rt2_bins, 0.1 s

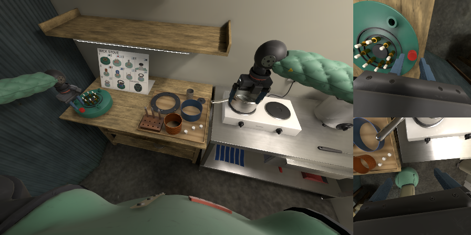R 586 -258 1125, 0 0 -100, 0 -100 0, 110. L 657 692 920, 0 0 -100, -96 28 0, 40. Base. Camera 136 10 1556, 60 5 -80, 9 -100 0

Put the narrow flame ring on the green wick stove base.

0 128 128 128 128 128 128 0 129 117 142 128 128 132 163 128 128 128
